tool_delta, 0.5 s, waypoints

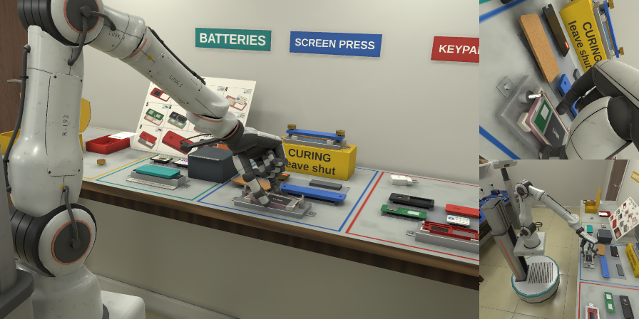R 91 428 1124, 46 87 -20, 43 -2 90, 37, tips 22 27 177, 22 106 178, 9 64 89, -15 61 80, -31 60 72. Base. Camera 463, 1 29 96, 100 -2 0

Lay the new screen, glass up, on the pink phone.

R500500500500500500504t500498500i500502500m500499512r500498508l501497507 B500500500
